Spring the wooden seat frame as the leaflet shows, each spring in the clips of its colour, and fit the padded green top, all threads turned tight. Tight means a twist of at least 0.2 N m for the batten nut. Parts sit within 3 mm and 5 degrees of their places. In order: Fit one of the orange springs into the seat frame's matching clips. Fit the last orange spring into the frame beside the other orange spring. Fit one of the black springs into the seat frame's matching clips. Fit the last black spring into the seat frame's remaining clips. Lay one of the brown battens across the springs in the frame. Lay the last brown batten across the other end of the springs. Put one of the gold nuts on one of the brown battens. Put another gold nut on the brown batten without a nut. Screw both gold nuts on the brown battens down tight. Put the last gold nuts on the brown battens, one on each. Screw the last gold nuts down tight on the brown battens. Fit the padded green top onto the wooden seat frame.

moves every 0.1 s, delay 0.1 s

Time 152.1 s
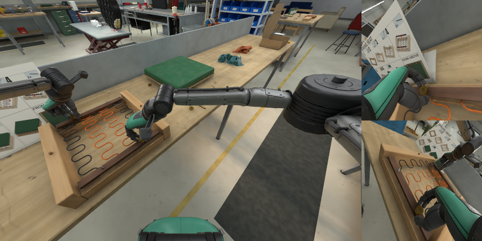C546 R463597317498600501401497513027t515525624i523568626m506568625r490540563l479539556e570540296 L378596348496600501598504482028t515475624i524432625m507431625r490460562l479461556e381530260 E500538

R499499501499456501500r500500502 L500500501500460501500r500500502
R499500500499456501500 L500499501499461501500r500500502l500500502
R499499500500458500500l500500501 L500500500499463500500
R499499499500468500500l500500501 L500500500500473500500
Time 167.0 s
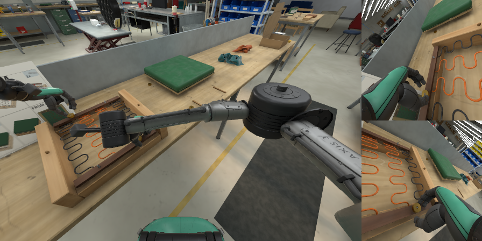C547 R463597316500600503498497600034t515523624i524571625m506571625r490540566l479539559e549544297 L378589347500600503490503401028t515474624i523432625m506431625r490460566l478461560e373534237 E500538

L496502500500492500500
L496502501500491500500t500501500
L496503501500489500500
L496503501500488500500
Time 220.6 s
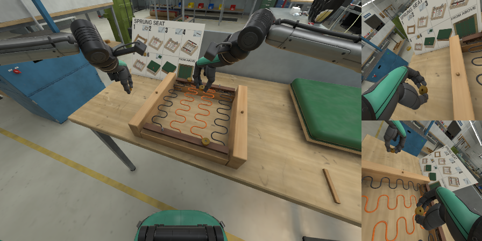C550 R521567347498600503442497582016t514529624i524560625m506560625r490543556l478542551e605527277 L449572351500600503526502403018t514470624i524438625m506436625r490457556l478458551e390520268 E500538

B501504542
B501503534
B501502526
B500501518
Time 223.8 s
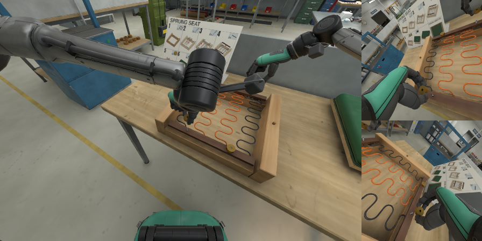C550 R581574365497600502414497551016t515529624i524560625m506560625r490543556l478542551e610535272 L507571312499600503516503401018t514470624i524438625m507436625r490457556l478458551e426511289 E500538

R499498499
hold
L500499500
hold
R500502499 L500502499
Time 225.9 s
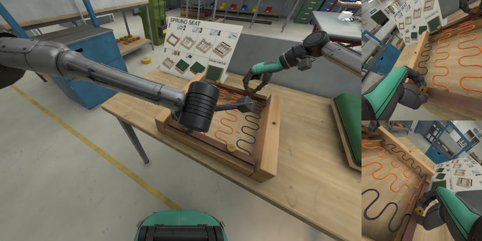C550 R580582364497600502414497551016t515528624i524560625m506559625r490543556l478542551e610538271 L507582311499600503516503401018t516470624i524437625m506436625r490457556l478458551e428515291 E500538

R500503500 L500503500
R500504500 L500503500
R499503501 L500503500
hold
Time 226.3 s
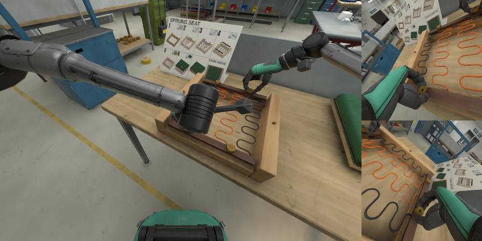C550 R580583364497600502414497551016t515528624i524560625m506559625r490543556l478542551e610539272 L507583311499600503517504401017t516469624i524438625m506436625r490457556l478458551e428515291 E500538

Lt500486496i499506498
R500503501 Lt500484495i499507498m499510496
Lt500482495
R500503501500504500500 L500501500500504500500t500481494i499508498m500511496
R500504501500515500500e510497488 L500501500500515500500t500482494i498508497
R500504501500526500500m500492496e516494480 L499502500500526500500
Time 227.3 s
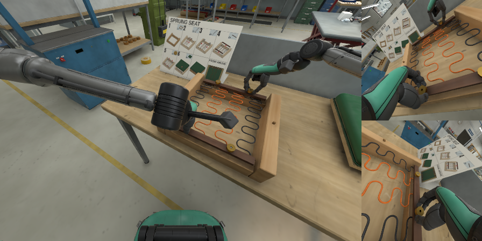C549 R580584365499600503456497590016t513528624i524559625m506559624r490543556l478542551e618535262 L507584311501600503460504408017t515469624i523438625m507436625r490457556l478458551e411517285 E500538

R501505501500543500500 L499502500499542499500e477498485
R501504501501540500500t504521493e497506506 L499502501499540499500
R501504501500538500500 L499502501500537499500
R502504501500537500500 L500501501500536499500
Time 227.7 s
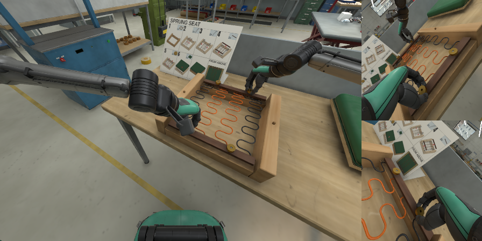C550 R581583365500600504507496600016t512528624i524559625m506560624r490543556l478542551e618534263 L507583311502600502419503441017t515469624i523438624m507436625r490457556l478458551e405515281 E500538

R501504501500537499500t506521494 L500502502500536499500e498524504
R501504501499537499500 L500502502500537499500e499541507
R502504501499539499500 L499502502499539500500t500481493i500506498e506547510
R501504500499546500500 L499502502499546500500
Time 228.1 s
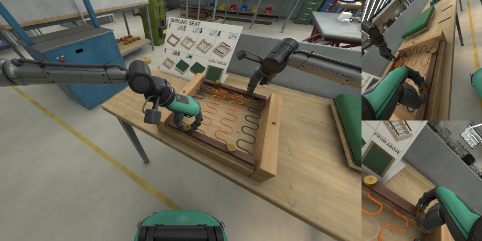C550 R581583365501600504556496583016t513528624i524559625m506560624r490543556l478542551e612535270 L507584311503600501401503489017t516470624i523439624m507437625r490457556l478458551e403525281 E500538

R502504500500551500500e463499535 L500502503499551500500
R501504500500549499500e462499531 L501502502499548499500
R501503500499540499500e465501525 L501502502499539499500
R501503500499523499500 L501501501500523500500
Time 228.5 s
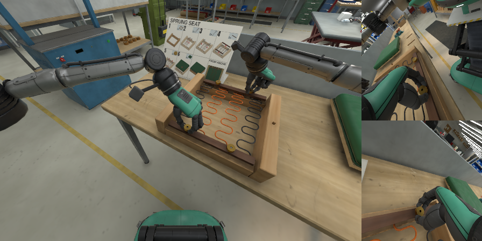C550 R581584364503600502597497522016t514528624i524559625m506560624r490543556l478542551e596535285 L507583311503600498419503559017t516469624i524439624m507437625r490457556l478458551e416537289 E500538

hold
hold
Rm500492497 L501501501499500500500t499483495
R500502501t502510498i499495499m500496499 L501500501499499500500t499492498i499503499m499505498
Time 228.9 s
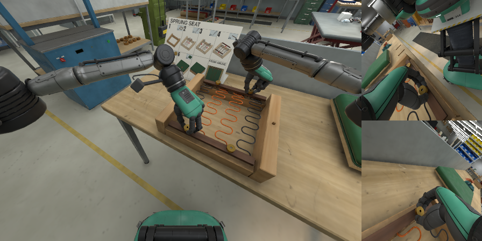C549 R581584364503600501599497510016t514528624i524559625m506559624r490543556l478542551e594535286 L506584311503600498428503569017t516469624i524439624m507437625r490457556l478458551e418537290 E500538

R499501500500497500500t499500500i499500500m500499500 L501499501500497500500t500501500i500499500m500501500
R499501500500488500500t500499500i500501500m500501500 L501499501500488500500m500499500
R499500500500478500500t500498500i500501500m500501500 L501499501500478500500t500501500i500498500m500498500
R499499499500465500500t500498500i500502500m500502500 L500499500500465501500t500501500i500498500m500497500
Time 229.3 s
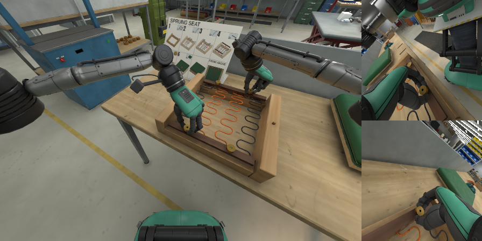C550 R581584364503600501599496517019t514527625i524561625m506561625r490543556l478542551e595535284 L506583311503600498423504564020t516471624i524437624m507436625r490457556l478458551e416537289 E500538

R499499499500455500500t500497500i500503500m500503500e536496471 L499499499500456501500t500503500i500497500m500496500e468486483
R499499498500453500500t501494500i500509500m500509500r500500503l500498502 L500499498500453500500t500505500i500493500m500495500r500500503l500500502
R500499498500455501500t501496500i500508500r500498506l500498505 L500499498500455499500t499505500i499492500m500496500r500502506l501502505
R501499499500457501500t501498500i499506500r500499504l501498505 L501499499500458499500i499495501r500501504l501503506e488475489
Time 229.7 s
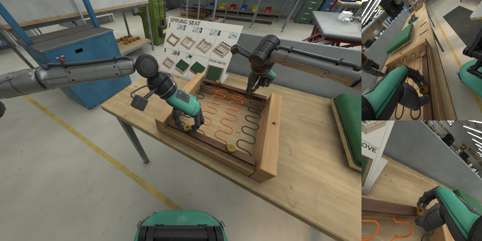C550 R580583364503600503567496574030t514522624i525567626m506568625r490543557l478540552e611534271 L506583311503600500400503503029t516475624i524431625m507431625r490457557l478458552e402530281 E500538

R502500499500459501500r500498505l500500502 L501499499500460500500i500499501r500502505l500502503
R502501499500460501500t500501500r500499504l500500502 L501499499500460500500r500501504l500500502e499488498
R501501500500459501500r500498503l500500502 L501500499500458500500i500501500r500502503l500500502
R501500501500457501500r500500502 L500500500500456500500r500500502
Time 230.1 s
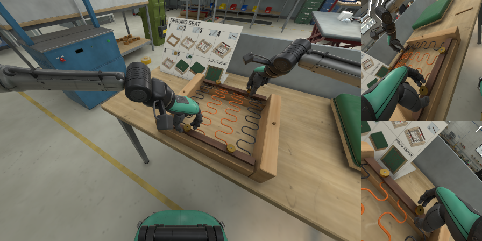C550 R580583364501600503520497598035t515522624i524571626m506572625r490541563l478539556e617535263 L506583311503600502412503453033t515477624i524428626m507429625r490459563l478460556e401524280 E500538

R502500501500456501500r500500502l501500502 L501499501500456500500r500500502
R502499501500456501500e498502503 L501500501500456500500l501500501
R501499501501456501500l500500502 L501500501500455501500e539495520
R501499501501455501500l500500501 L501500501500454501500
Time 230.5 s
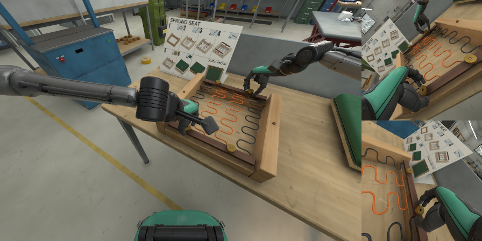C550 R581583364499600503452497587034t515522624i524571626m506572625r490541566l479539559e617536263 L507583311502600503463504407033t515477624i524429625m507429625r490460566l478460559e413523287 E500538

R501500501500455500500 L501499501500455501500l500501501
R500501501500459500500 L501501500499459502500e544502515
R499499501501468501500 L500500500499468502500
R500499500500483500500 L500500499500482501500
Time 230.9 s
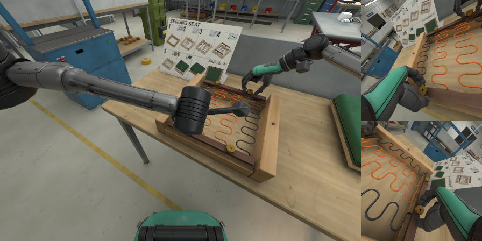C550 R581584364497600502413496549034t515522624i524571626m506572625r490540566l479539559e610538272 L507583311500600504518503402033t515477624i524429625m507429625r490460566l478461560e426523292 E500538

R500499499500494499500
hold
hold
hold
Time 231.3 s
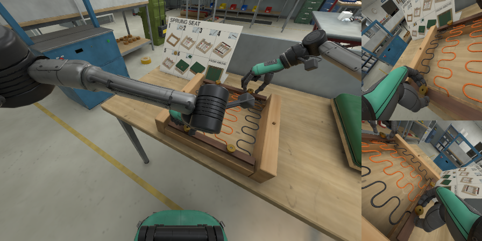C550 R581583364497600502406496535034t515522624i524571626m506572625r490540566l479539559e607539275 L507583311499600504533504406033t515477624i524429625m507429625r490460566l478461560e431524293 E500538

hold
R501500500
R501500500
R500500500
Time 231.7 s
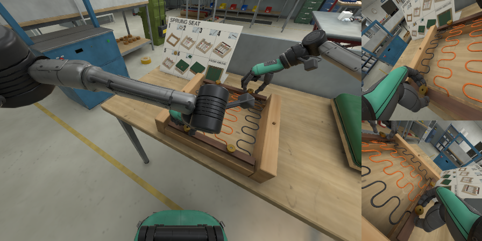C550 R581583364497600502406496535034t515522624i524571626m506572625r490540566l479539559e606539275 L507583311499600504533504406033t515477624i524429625m507429625r490460566l478461560e431524293 E500538

hold
hold
Rt500505500i500495500m500495500 Lt500497500i500505500m500504500
Rt500510500i500489500m500490500 L500500500t500491500i500510500m500510500
R499499500500501500500t500512500i500489500m500488500 Lt500489500i500512500m500511500
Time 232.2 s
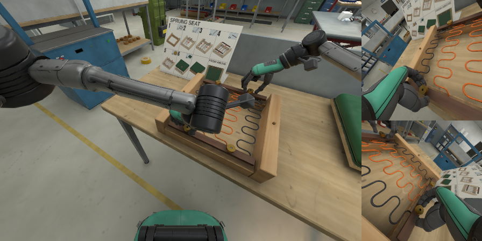C550 R581583364497600502406496535025t515526625i524566626m506567625r490540566l479539559e606539275 L507583311499600504533504406026t515474624i524433626m507433625r490460566l478461560e431524293 E500538

R499500500500502500500t501506499i500497499m500498499r500500499 L500500500500501500500t500491500i500506500m500505500
R500500500500503500500t501511497i499497498m500498498r500500497l500500498 L500500499500503500500t500501500i500501500
R501500499500505500500t502518494i498494497m500496497l501500497 L500500499500506500500t501494498i499504498m499506497r500500499l501499499
R500499499500513500500t502516494m500495497r500500497 L500500499500513500500t501486495i498508497m499510496r500500497l501500497
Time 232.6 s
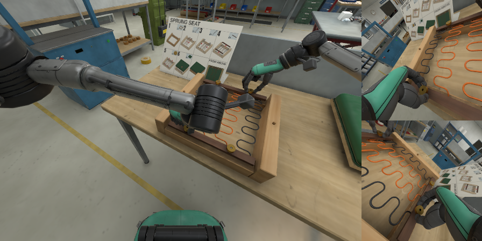C550 R581584364497600502408497538019t515530624i524565625m506564625r490541564l478539558e607539275 L507583311499600504530504405020t515471625i524437626m507435626r490460566l478461560e431524293 E500538

R499499500500522500500t502517494i498489497m500492497r500500497l501501497 L500500499500522500500t502480493i498511496m499512495
R499499500500533500500r500500497e522494474 L500499499500534500500t501484495i499508497m500510496r500500497l501500497e466496489
R499499499500542500500r500500497l500500498 L499499499500543499500t500487496i499507498m500508497r500500497l501499497
R499499499501545500500r500500497l500500498 L499499499500546499500t500488496i499506498
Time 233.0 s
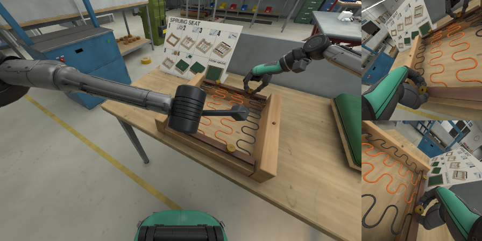C550 R581583364498600502434497575017t514531624i524564625m506563624r490540560l479540555e616537265 L507583311500600503483503401016t516469624i524439625m506436626r490460562l479461556e417523289 E500538

R499500500501545500500t503520494i498489497l500500498 L499500499500545499500t500486496i499507498m500509497r500500497l500500498e461503480
R499500500500544501500m500493497r500501497l500501498 L499500499500544499500t500484495i498508497m499510496r500500497l500500498
R499500500500545501500l500501498 L499500500500545499500t500482494i498509497m499511495l500500498
R499500500500544500500t504520493 L499500500499545500500r500499497l500499498e483497488
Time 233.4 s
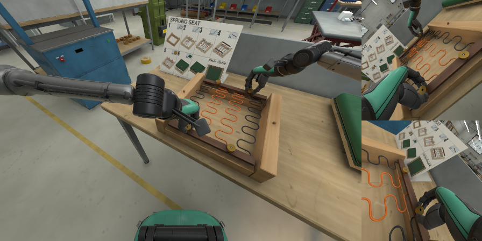C550 R581583364499600504493496600017t514531624i524563625m506563624r490541557l479541552e619534260 L507583311502600503426503432016t516469624i523439625m506437625r490460559l479460553e403524281 E500538

R499500501500542499500 L499499500499542499500
R500500501500540499500r499501499l500501499 L499499501500539499500l500499499
R500499501500541500500e482496525 L499500502500540499500e503526505
R500499501499543500500 L499500502500543500500t499482494r499499499l500499499e510534510
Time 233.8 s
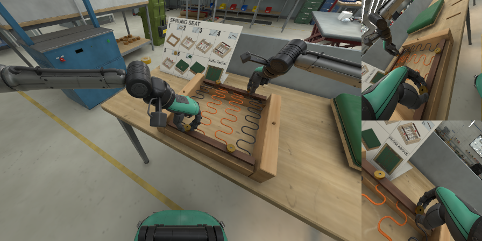C550 R580583364501600504543496590017t513531624i524563625m506563624r490542556l478541551e616534265 L507583311503600501403503478016t516469624i523439625m505437625r490459557l479459552e401525280 E500538

R500499502499545499500 L499500502500546500500
R500499502499548499500 L499500502500548500500
R500499502499547499500 L500500502500547499500t498482494r500498499
R500499501499542500500t507521493m499493498r500501500e463500528 L500500502499542499500e535506517
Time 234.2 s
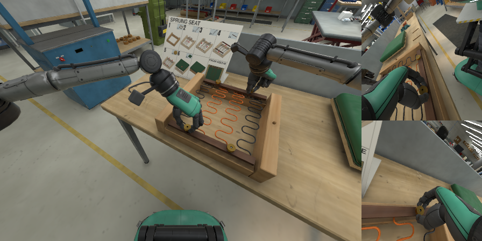C550 R580583364503600502592497538017t512531624i523562625m506563624r490542556l478542551e601534281 L506583311503600499413503550016t516469624i523439625m505437625r490458556l478458551e412538287 E500538

R500499501499530500500 L500500502499530500500
R501499500499515499500 L501499501500515501500
hold
R500499500499501500500
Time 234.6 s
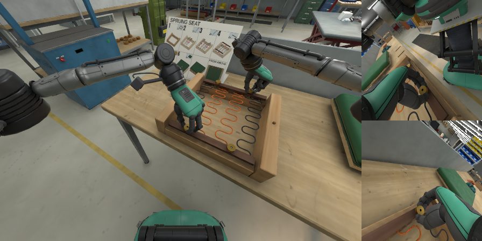C550 R580584364504600501599496512017t514531624i523563625m505562625r490543556l478542551e594534285 L507583311503600497430504571016t516469624i523439625m505437625r490457556l478458551e419538290 E500538

L500500500t497482493m501510496
hold
Rt503511497i499495498m500496498 Lt498491497i499505498m500505498
R501499501499499500500t499500500i500499500m500499500 L501500501500498501500t501500500i500499500m499500500
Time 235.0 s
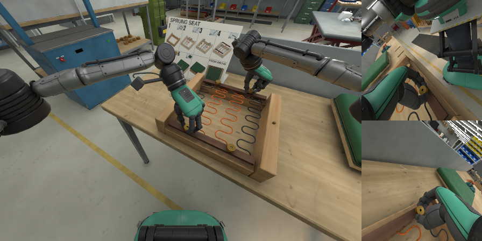C550 R580584364504600501599496512017t514531624i523563625m505562625r490543556l478542551e594534285 L506583311503600497430504571016t515469623i523439625m507437625r490457556l478458551e419538290 E500538

R501499501499493500500t500499500i500501500m500501500 L501499501500492501500t501501500m499499500
R501500501499484500500t501499500i500502500m500502500 L500499501501483500500t501501500i500498500m499499500
R500500500499472501500t501499500i500503500m500502500 L500500500501472501500t500501500i500498500m499498500
R500500499499460501500t501499500i500504500m500503500 L500500499500460501500t500502500i500498500m500498500e468491484
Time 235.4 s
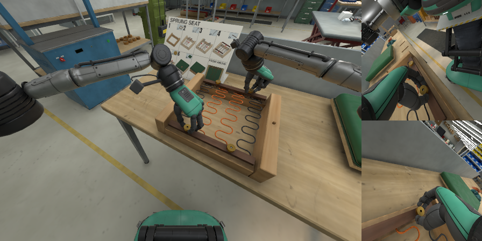C550 R580584365504600501596496528022t513527624i523564625m505564625r490543556l478542551e596534284 L507583311503600498419504558021t516471624i524436625m505435626r490457556l478458551e416538289 E500538

R501500498500453500500t500498499 L500500499500453500500i499498500m500497500
R501500497500453500500e533498468 L500499498500452500500t500502500
R501500497500455501500t500499499 L500499498500454500500t500501500
R501500499500457501500i500501500r500499502l500499502 L501499498500456500500i500499500m501500500r500501502l500501501e489477491
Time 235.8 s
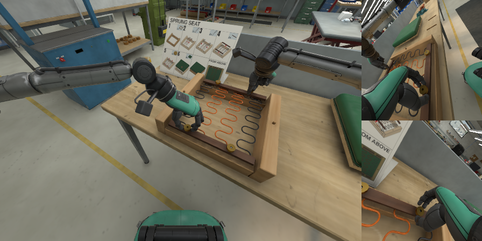C550 R580583365502600503559496581026t514526624i523567625m505567625r490543556l478542551e610533272 L507583311503600500400503496026t516473624i523433625m505432626r490457556l478458551e404533282 E500538

R501500499500458501500t501500501m501501500r500497504l500499503 L501499499500458499500t499501501i501499500r500502506l500502505e497485496
R501500499500458500500r500498506l501498506 L501499499500458500500i501499500r500502504l500501504
R501501500499457500500r500499504l500499504 L500500500500456500500r500502507l501501506
R501500501500457501500 L501499501500455500500i500499500
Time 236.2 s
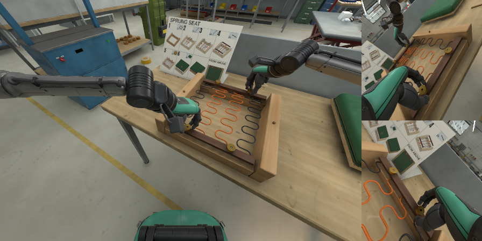C550 R580583364501600503493497600028t515525624i523568625m506568625r490540562l478540556e618534261 L507583311502600502426503433027t515475625i524432625m506432626r490459561l478460555e402527281 E500538

R502500500500456501500r500500502l500500502 L501500501500455500500r500501505l501501504
R502499500500456501500 L502500501500455501500r500500502l500500502
R501499501500454501500r500500502 L502499500500453501500e545497522
R500500501500454501500r500500502l501500501e480505527 L501500501500453501500
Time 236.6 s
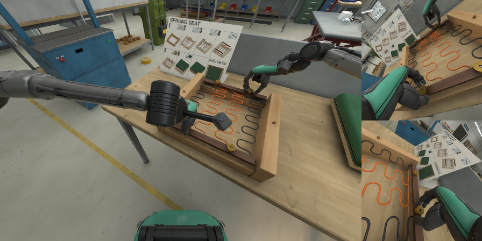C550 R581583364499600503442497581028t515525624i523568625m506568625r490540563l478540558e617536262 L507583311502600503474503403028t515475625i524432625m506432626r490460566l478461559e411527287 E500538

R500500501500457501500r500500502l501500501 L500500501500457502500
R500498501501465501500r500500502 L500499500500464502500e540496510
R499500499500480500500l500499501 L500500499500479501500
L500499499500492501500
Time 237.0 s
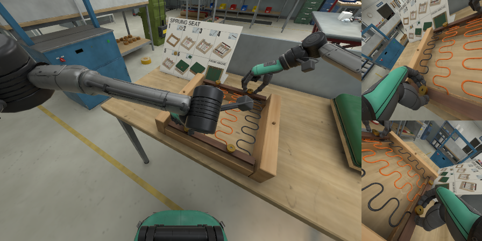C550 R581584365496600502408495538028t515525624i523568625m506568625r490540566l479540559e608538274 L507583311500600504530504405028t515475625i524432625m506432626r490460566l478461559e429526293 E500538

R500499499500499499500
hold
L500500500
Rt500504500i500497500m500497500 Lt500495500i500504500m500504500
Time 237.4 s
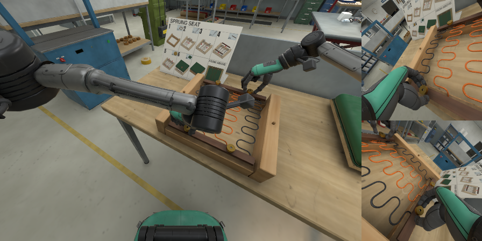C550 R581584365497600502407496535028t515525624i523568625m506568625r490540566l478539559e606538276 L507583311499600504533504406028t515475625i524432625m506432626r490460566l478461559e431526294 E500538

Rt500505500i500495500m500495500 Lt500494500i500505500m500506500
R501499500t500505500i500495500 Lt500494500i500505500
Rt501500500i500495500m500495500 L500500499500501500500t500499500i500505500m500501500
R500500500500501500500t500502500i500499500m500499500 L500500499500502500500t500494498i500502499m500504498
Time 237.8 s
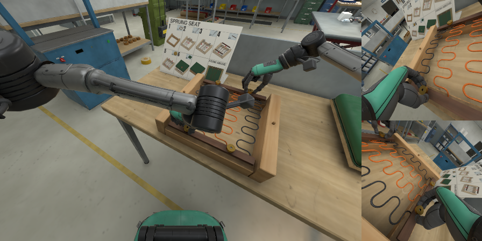C550 R581584365497600502407496536021t515529625i524565626m506564625r490540566l478539559e606538276 L507584311499600504533504406020t515471625i524436626m506435626r490460566l478461559e431526294 E500538

R500500500500503500500t501510497i499495498m500496498r500500499l501500499 L500500500500503500500t501486496i499506498m500508497r500499498l501500498
R501500499500507500500t501519494i499492497m500494497r500500497l501500497 L500500500500506500500t502480493i498509497m500511495r500500497
R500500499500514500500t502523492i499490497m500491496 L500500499500514500500t501484495i499507498m500509497r500500497l501500497
R500500500500523500500t502521493r500500497 L500500499500523500500r500500497
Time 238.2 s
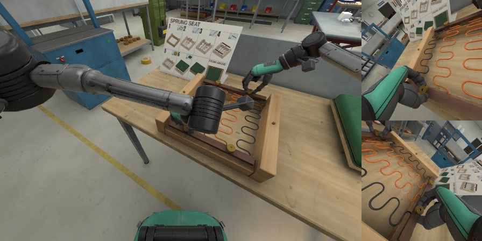C550 R581584365497600502410496542018t514530624i524564625m506563625r490540564l479539558e607538274 L507584311499600504526504403017t516469624i524437625m506436625r490460564l479461558e430526293 E500538

R500500499500534500500i498489497m500490496r500500497l501501497 L499500500500534499500r500500497l501500498e465496489
R499500499500542500500t503520493e522491472 L499500500500543499500r500500497l500500498
R499500499500545500500m499490496r500500497 L499499499500546499500t501484495m499509496r500500497l500500498
R499500499500544500500t504521493r500501497l500500498 L499500500500545500500t501481494i498508498m499510496l500500498
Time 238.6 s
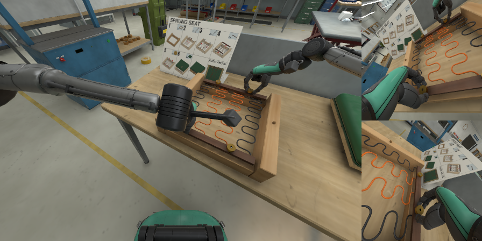C550 R581584364498600503442497582017t514531624i524563625m507563625r490540561l479540554e616537265 L507584311501600503474504404017t516469624i524437625m506436626r490460560l479460555e416524289 E500538

R499500499500544500500 L500500500500544500500t501479493i498509497m500511495r500499497l500499498
R499500500500545500500 L500500500499545499500l500499498e475499484
R499500501500544500500r500501498l500501498 L500500500499544499500
R499500501500542500500 L500500500500542499500r499499499l500499499e493500495
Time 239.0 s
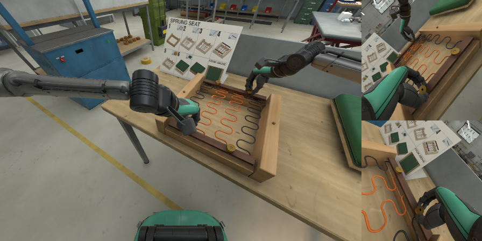C550 R581584364500600503502497600017t514530624i524563625m506563625r490541558l479540553e618534261 L507584311502600502421502439016t516469624i524438625m506436625r490459557l478459552e403525281 E500538

R499500501500541499500e486496520 L500500500500541499500
R500500501500541499500r499501499l500501499 L500500501500541499500e504520505
R500499501499542499500 L500500501500542499500r500498499l500499499
R500499501499545500500 L500500501500545499500
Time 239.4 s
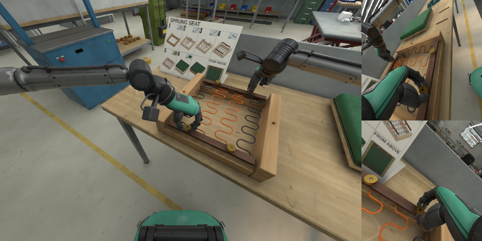C550 R581584364501600504557496582017t514530624i524562625m506563625r490542557l478541551e613532268 L507584311503600500400503494016t516469624i524438625m506437625r490458557l478459552e402528281 E500538

R500500502499548500500e465499533 L500500501500548500500
R500499502499546499500 L500500501500546499500
R500499501499540499500 L501500500500541499500
R500499500499528499500 L501500500500529500500t499479492
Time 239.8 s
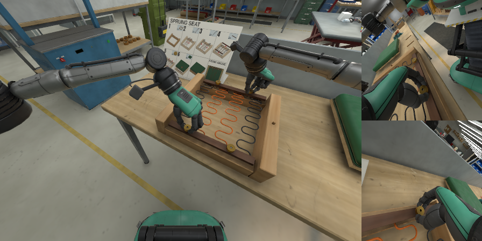C550 R580584365503600502597497524017t513530624i524561625m506563625r490542556l478542551e597533283 L507584312504600498421504561016t517468624i524438625m506437625r490457556l478458551e415538289 E500538

R500499500499513500500
Rt506521493r500501499
R500499500500501500500
hold
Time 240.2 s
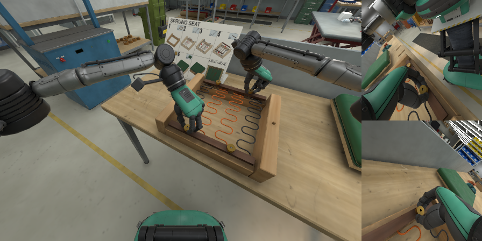C550 R580584365503600501599497513017t514530624i524561625m506563625r490543556l478542551e594534285 L507584312503600497429504570016t517468624i524437625m506437625r490457556l478458551e419538290 E500538

Ri498492497 Lt498480493m500510496
Rt502510497i499496498m500495498 Lt499491498i499504499m500505499
R501499500499498500500t499500500i501500500m500500501 L500500499500499501500t500501500i500499500m499500500
R501499500499492500500t500499500i500501500m500501500 L500500499500492501500m500499500e493496498
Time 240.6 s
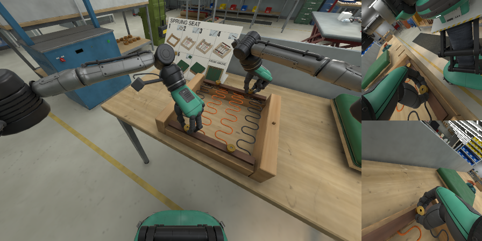C550 R580584365504600502599496513018t514530624i523562625m506563625r490543556l478542551e594534285 L507584312503600497429504570017t517469625i524437625m506436626r490457556l478458551e419538290 E500538

R500499500499483501500t500499500i500502500m500502500 L500500500500483500500t500501500i500498500m500498500
R500500499499471501500t500499499i500503500m500502499e525495482 L500500500501470500500t500501500i500498500m501497500
R501500498500459500500t500498499i500504500m500504499 L500500499501458501500t500502500i500497500m500497500
R501500497500454500500t500497500m500503500 L500499497500453501500t500503500i500497500e468483482
